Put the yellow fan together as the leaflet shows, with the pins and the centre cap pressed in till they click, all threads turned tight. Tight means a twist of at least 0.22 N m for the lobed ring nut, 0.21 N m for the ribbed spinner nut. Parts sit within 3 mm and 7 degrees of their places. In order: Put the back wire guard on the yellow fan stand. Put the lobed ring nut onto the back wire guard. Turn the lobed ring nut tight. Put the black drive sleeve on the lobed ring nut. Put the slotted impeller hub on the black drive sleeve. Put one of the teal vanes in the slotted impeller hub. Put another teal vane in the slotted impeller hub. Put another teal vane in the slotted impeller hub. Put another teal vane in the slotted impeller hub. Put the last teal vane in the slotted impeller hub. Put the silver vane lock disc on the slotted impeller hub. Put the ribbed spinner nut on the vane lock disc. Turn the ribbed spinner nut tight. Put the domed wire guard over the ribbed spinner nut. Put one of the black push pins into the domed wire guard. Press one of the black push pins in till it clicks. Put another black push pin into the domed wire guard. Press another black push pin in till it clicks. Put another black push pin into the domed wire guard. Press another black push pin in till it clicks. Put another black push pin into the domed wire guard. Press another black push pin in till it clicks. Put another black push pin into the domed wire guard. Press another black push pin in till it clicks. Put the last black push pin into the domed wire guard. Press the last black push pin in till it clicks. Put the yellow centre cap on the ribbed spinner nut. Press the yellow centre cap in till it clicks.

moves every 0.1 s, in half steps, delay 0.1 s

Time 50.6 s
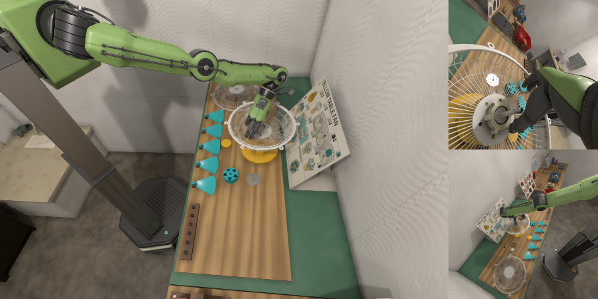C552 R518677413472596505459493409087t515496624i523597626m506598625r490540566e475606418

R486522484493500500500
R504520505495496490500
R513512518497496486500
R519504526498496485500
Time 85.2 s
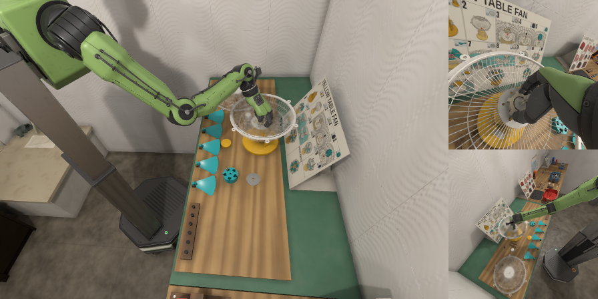C552 R529682430503599513561509421043t517517625i524572626m506577625r490543556e455633395

Rt500518496
hold
Rt500513498i499493498m500493499
Rt500504500i500497500m500497500
Rt500499500i500501500m500501500
Rt500498500i500502500m500502500
Rt500497500i500503500m500503500
Rt500496500i500504500m500504500
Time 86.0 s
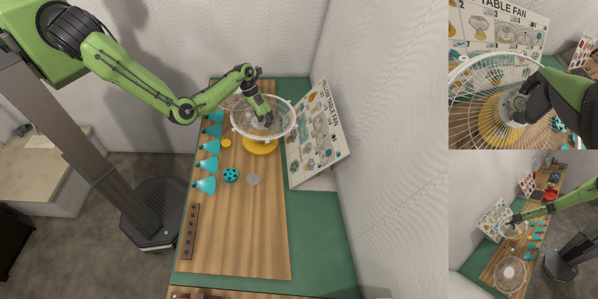C552 R529682431503599514561509421045t516517625i524574626m506579625r490543556e455633396

Rt500488500i500515500m500512500r500498504
Rt499488500i500515500m500512500r500497506
Rt499491500i500511499m501510500r500497507
Ri500503499m500501500r500499506
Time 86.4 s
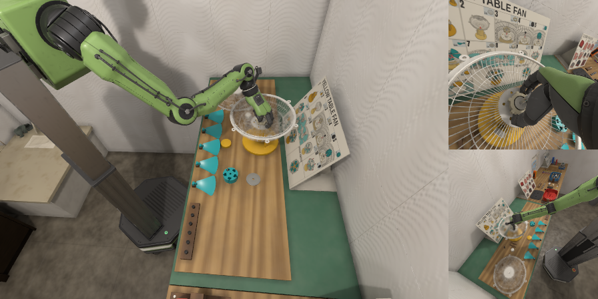C552 R529682431503599514561509421067t516507625i524587626m506590625r490541559e455633396

R500500500500496500500r500500504
R501498503494470498500r500501503
R503498507488442497500m500499500
R503498507481428497500
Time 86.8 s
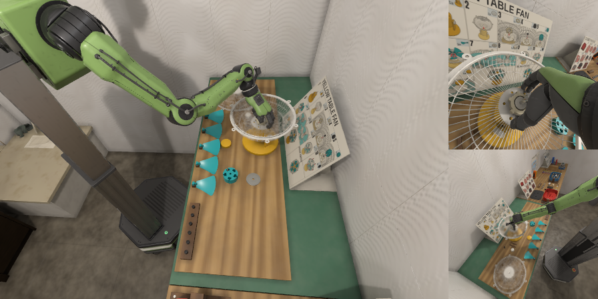C552 R529682431502599512567508427073t515503625i524590625m506591625r490540565e455634394

R500500507477426499500
R500500507471426501500
R499502509468428501500
R499504509473442502500
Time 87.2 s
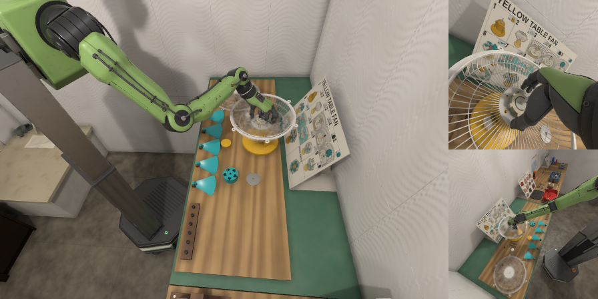C552 R529682431500600495596498471073t515503625i524590625m506591625r490541566e452635388

R498506506481458500500
R498504503491478499500
hold
R500500500500500500500
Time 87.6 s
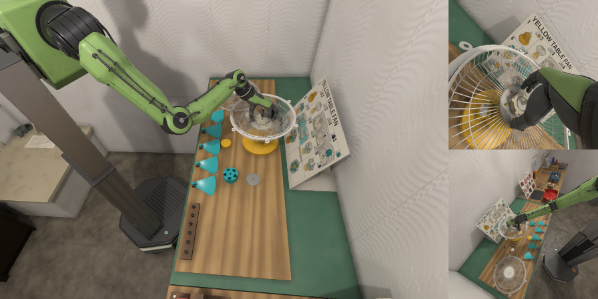C552 R530683432504598481600496503073t515503625i524590625m506591625r490541566e451635386

hold
Rt500504500i500495500m500496500
Ri500494500m500495500
Rt500504500i500494500m500495500
Rt500504500i500494500m500495500
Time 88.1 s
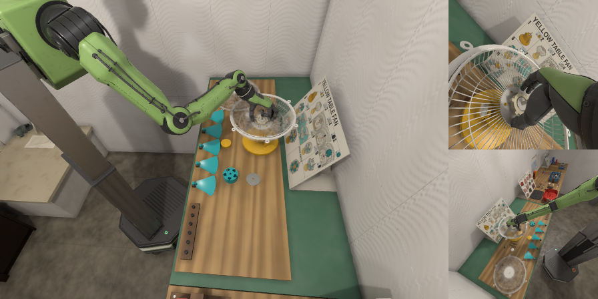C552 R530683432504598481600496504065t515506625i524585625m506587625r490541566e451635386

Rt500504500i500495500m500495500
Rt500504500i500495500m500495500
Rt500504500i500495500m500495500
Rt500504500i500495500m500495500
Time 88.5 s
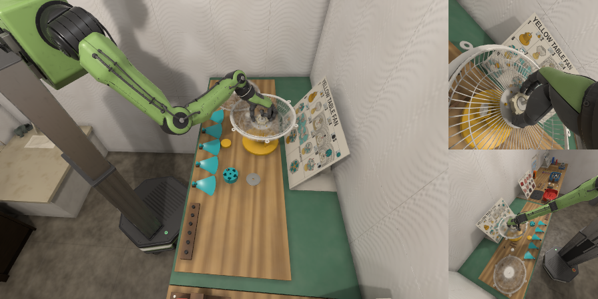C552 R530683432504598481600496504056t515510625i524579625m506581625r490541566e451635386

Rt500499500i500495500m500498500
Ri500495500m501500500
Ri500496500
Ri500495500
Rt500505500i500499500m500497499
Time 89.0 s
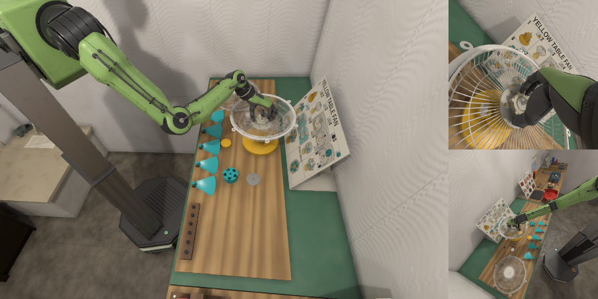C552 R530683432504598481600496504053t515509625i524573625m507580626r490541566e451635386

Rt500513499i499496499m499494498r500500498
Rt501520498i499493498m499490498r500500497
Rt501519498i499491498
R500498500502502501500t502519497i499489498m500489498r500500497
R500498500509520501500t503516498i499487498m500487498r500500497
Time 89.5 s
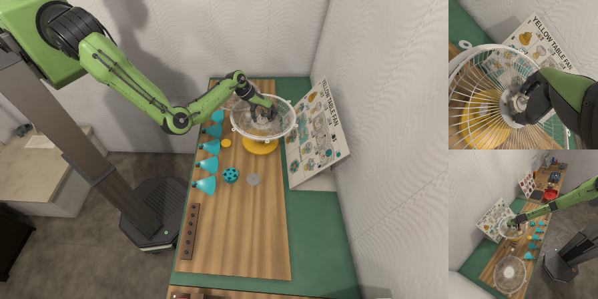C552 R530683432504598481600496504044t514516624i524572625m506578625r490541563e451635386

R499498497519540500500
R498498496523550501500r500500497
R498500496523552501500t503517497m500489497
R497500498519544500500
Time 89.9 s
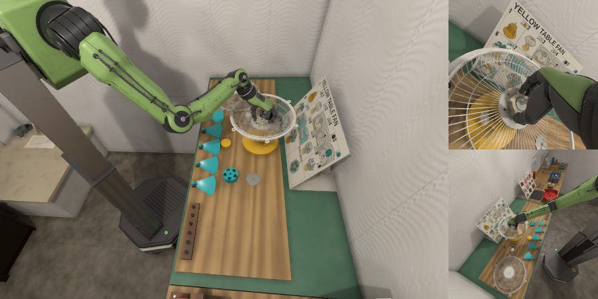C552 R530683431500600493597498475043t514515624i524570626m506576625r490541560e452635387

R496500500513532499500r500501498
R496500502507516500500
R495500504503506499500
Ri498489497m500491498r500501498
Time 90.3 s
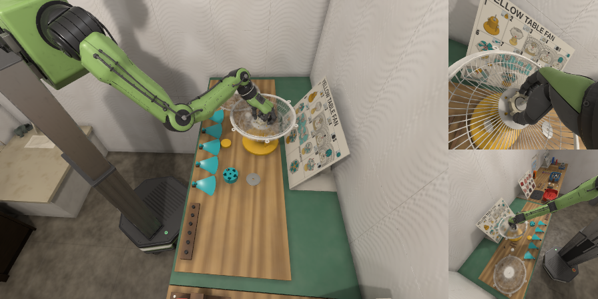C552 R530683431500600501590500457043t515515624i524570626m506576625r490542557e453635389

R497500505
R497500505502504501500
R495498504509524501500
R493498503516542501500
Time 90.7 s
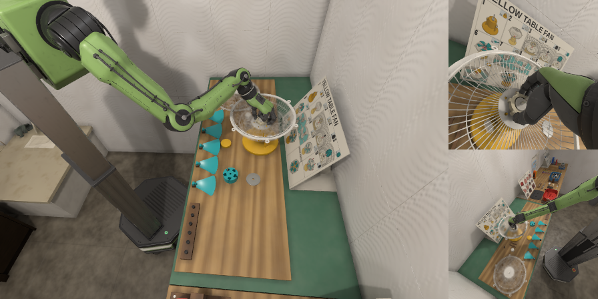C552 R530683431500600502590500456043t515515624i524570625m506576625r490542556e453634389

R493498503514542500500
R493498503511534502500
R495498504506520502500
hold
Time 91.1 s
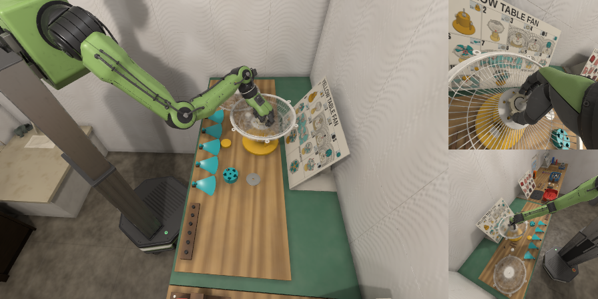C552 R530683430502599511574506433043t516515624i524570625m506576624r490542556e454634392

R496498507
hold
R496498507502502501500t500518497m501491499r500501500
R496498507503512502500
R497496505506522502500
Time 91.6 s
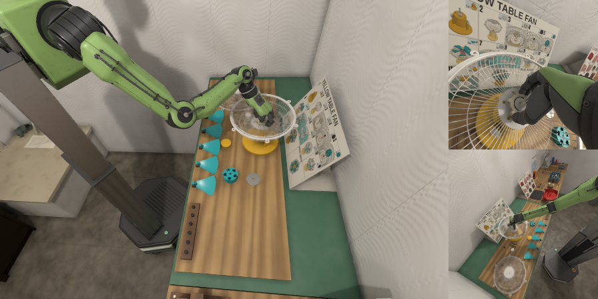C552 R530683430502599511573506431043t516515624i524570625m506576624r490543556e454634392

R497496505505524503500
R497498505503518502500
hold
hold
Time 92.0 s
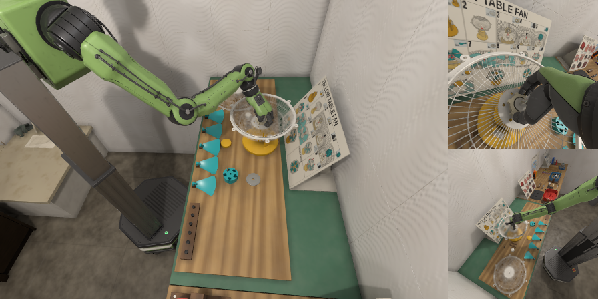C552 R530682430502599513562509422042t515516624i524570625m507576625r490543556e455633395

Rt501512498i498491498m500493499
Rt500504500i499497500m500497500
R495500504500502500500t500499500i500501500m500501500
Rt500497500i500502500m500502500
R497500505500500500500t500496500i500503500m500503500
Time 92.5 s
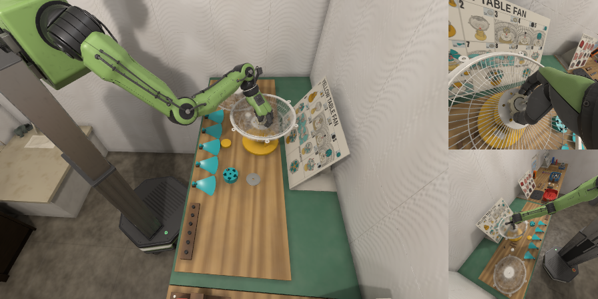C552 R530682430503599514561509421043t514516624i524572626m507577625r490543556e455633396

R498500503t500495500i500503500m500503500
Rt500489500i499516499m500511500r500498504
Ri499520499m500515500r500497506
Ri499514499m499516500r500498507
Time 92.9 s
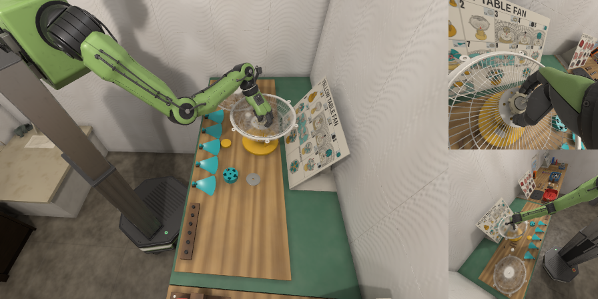C552 R529682431503599514560510421055t514510624i524578626m507582625r490543556e455633396

Ri500504500m499505500r500499506
R500500500500494500500t501499500i500498500m500497500r500500504
R501500503494470498500m500494500r500500503
R502498504488442497500
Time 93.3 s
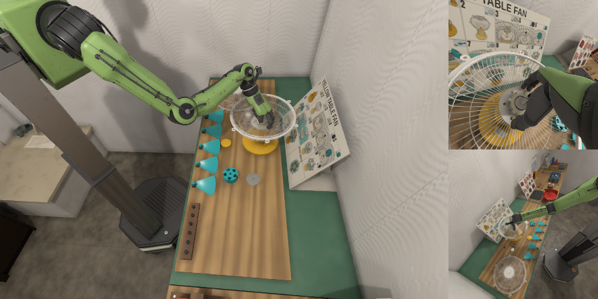C552 R529682431502599514561510421076t514503624i524592625m506596625r490540564e455634396

R502498504481428497500
R501498506475426498500
R500500507471426501500
R499502509468428501500
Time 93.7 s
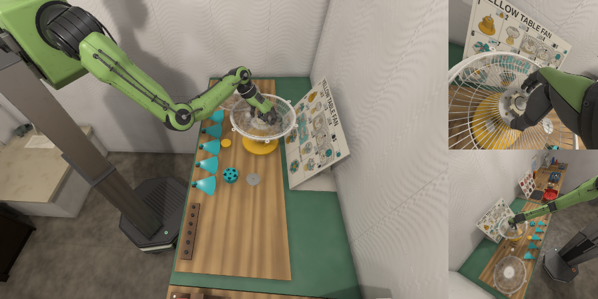C552 R529682431500600501591500458073t515503624i524591625m506591625r490541566e453634389

R499504509473442502500
R498506506481458500500
R498504503491478499500
hold
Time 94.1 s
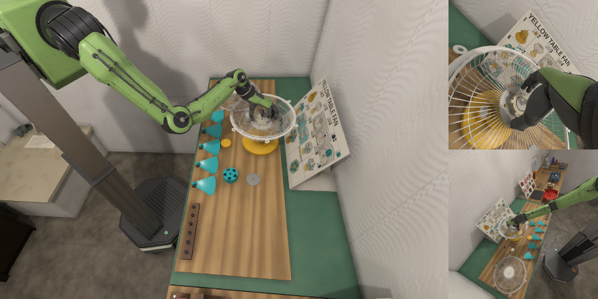C552 R530682432503598482600497501073t515503624i524591625m506591625r490541566e451635386

R500500500500500500500
hold
Rt500504500i500495500m500496500
Rt500505500m500495500
Rt500505500i500494500m500495500
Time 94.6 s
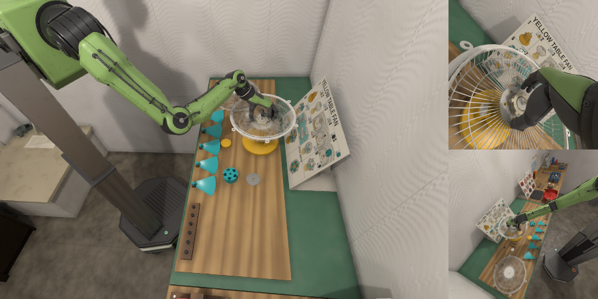C552 R530683432504598481600496504072t515503624i524590625m506590625r490541566e451635386

Rt500505500i500495500m500495500
Rt500505500i500495500m500495500
Rt500505500i500495500m500495500
Rt499500500i500495500m500495500
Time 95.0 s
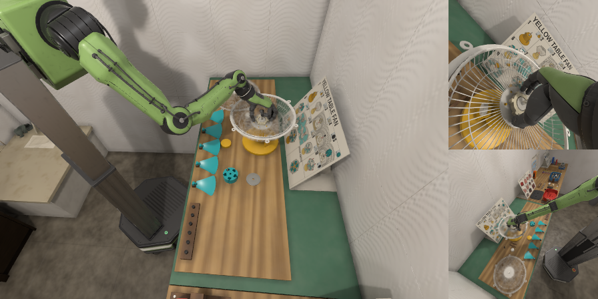C552 R530683432504598481600496504058t515509624i524582625m506583625r490541566e451635386

Rt500499500i500495500m500495500
Ri500495500m501500500
Ri500495500m500501500
Ri500495500
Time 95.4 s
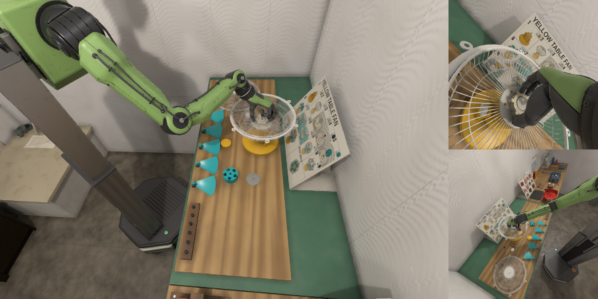C552 R530683432504598481600496504054t515509624i524577625m506580625r490541566e451635386

Ri500495500
Rt500504500i500499500m500498500
Rt500512499i499496499m500495499r500500498
Rt501519498i499493498m500491498r500500497
Rt501520498i499491498m500491498
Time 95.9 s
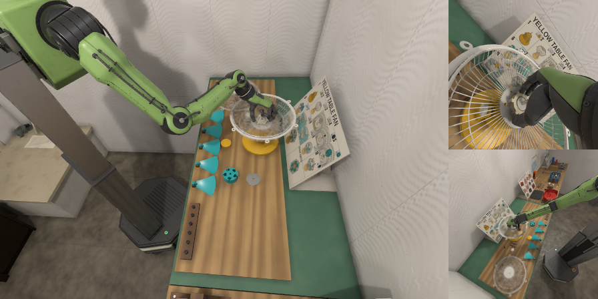C552 R530683432504598481600496504051t515510624i524574625m506580625r490541566e451635386

R500500500502502501500t502520498i499489498m500490498r500500497
R501498498509520501500m500489498r500500497
R502498497519540500500
R501500498524550499500t503515498i499488498r500500497
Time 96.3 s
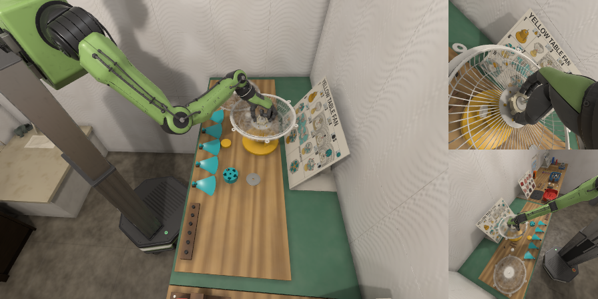C552 R530683431502599485600497494044t514516624i524572625m506578625r490541561e451635387

R499500497524552499500
R498500499519542500500
R497500501513530499500r500501498
R499500502507518500500
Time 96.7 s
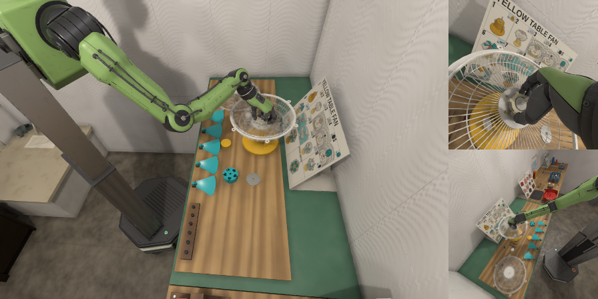C552 R530683431500600500592500462043t514516624i524571625m506577625r490541559e453635389

hold
Ri498490498m500493499r500501498
hold
R498500503503504499500
R498500503510522499500t504516498r500501500
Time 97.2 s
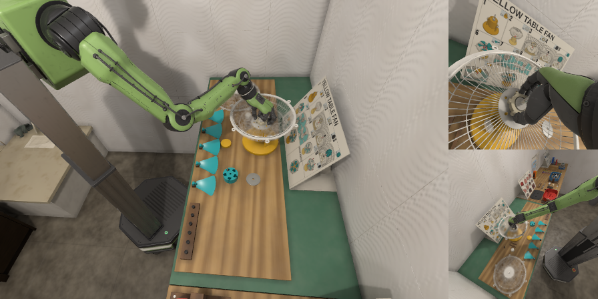C552 R530683431500600502590500457044t514515625i524571625m506577624r490542556e453635389

R496500502514542500500
R496500502513544501500
R496500502511534502500
R495500504506520502500
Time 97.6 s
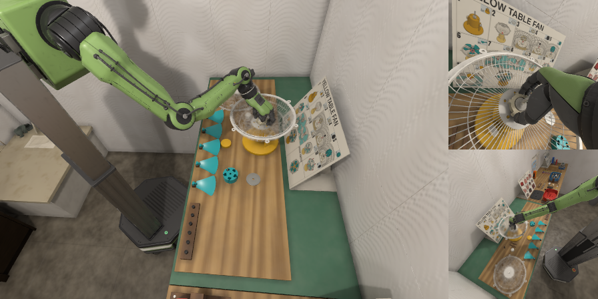C552 R530683431502600509580504441044t513515625i523571626m507577624r490543556e454634391

Rt509520496i499487497m497488498
hold
hold
R494500501502514504500t511520496m497488498
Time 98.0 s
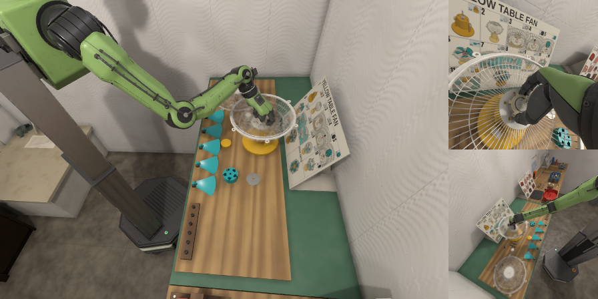C552 R530682431503599512574506433043t511516624i524570626m508578625r490543556e454634392

R496498502504524505500t505520496
R497498505505524503500
R498500506503518502500t499519497
R497500505502510501500
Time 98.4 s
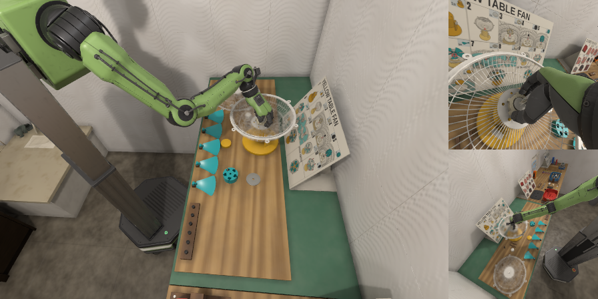C552 R529682430503599513564508424041t519517624i524571626m505576625r490543556e455634394

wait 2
Rt499513498i499489498m500492499
Rt500504499i500496499m500497499
Rt500499500i500501500m500501500
R498502503t500497500i500502500m500501500
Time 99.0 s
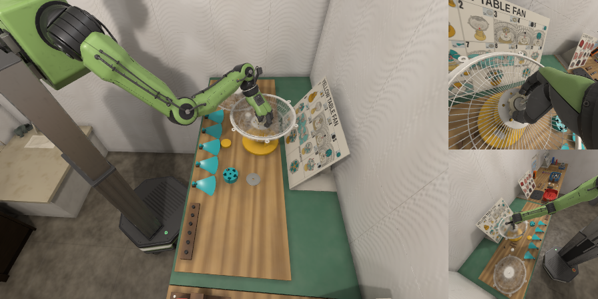C552 R529682430503599514560509421041t518518624i524571626m505577626r490543556e455633396

Rt501496500i500503500m500502500
Rt501495500i500503500m500503500
Rt499488500i500516499m500511500r500498504
Rt498488500i500517499m501516499r500499505
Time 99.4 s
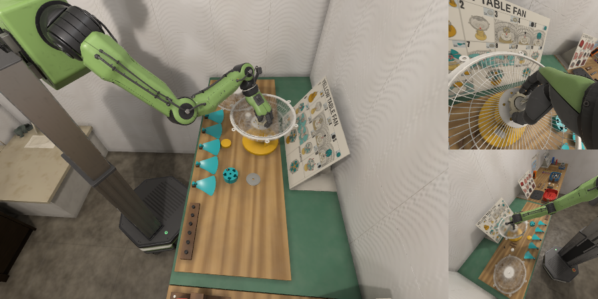C552 R529682431503599514561509421049t518514624i524575626m505581625r490543556e455633396

Rt498491500i500512499m501517499r500499505
Rt498497500m501506500r500499506
R502500501500496500500m500497500
R502498504494470498500m500494500r500499504
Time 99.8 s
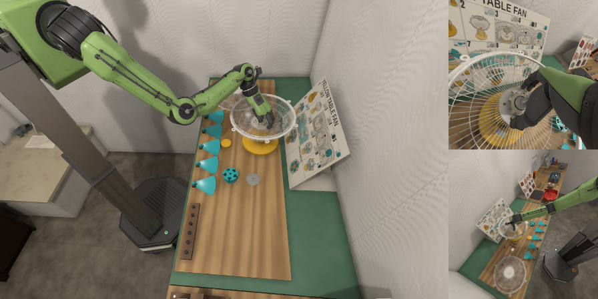C552 R529682431503599514561509421076t516503624i524591625m506597625r490541562e455633396

R501498506488442497500
R500500507481428497500m500498500
R500500507477426499500
R500500507471426501500
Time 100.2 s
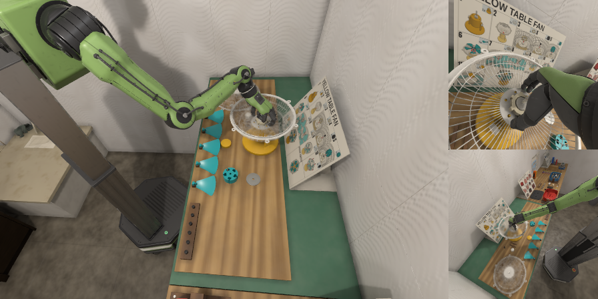C552 R529682432500600506584503447072t515503624i524591625m506591625r490540566e453634391

R499500509468428501500
R499502509474442500500
R498506506481458500500
R499504502488478500500
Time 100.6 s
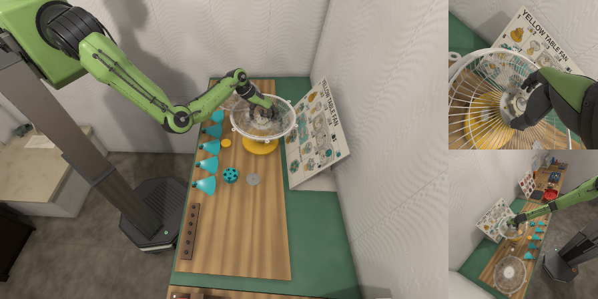C552 R530682432502599485600497494072t515503624i524591625m506590625r490540566e452635387

R499502502
R499500502500500500500
hold
Rt500504500i500494500m500496500
Rt500505500m500495500
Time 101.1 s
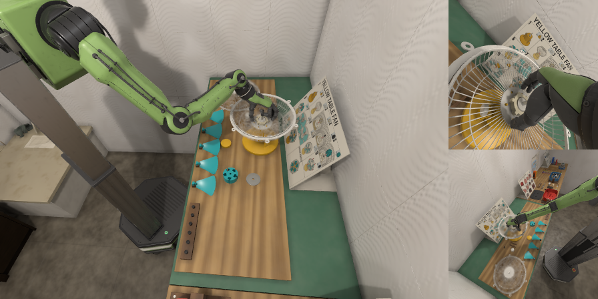C552 R530683432504598481600497504072t515503624i524591625m506590625r490540566e451635387

Rt500505500i500494500m500495500
Rt500505500i500494500m500495500
R500500500t500504500i500494500m500495500
Rt500504500i500494500m500495500
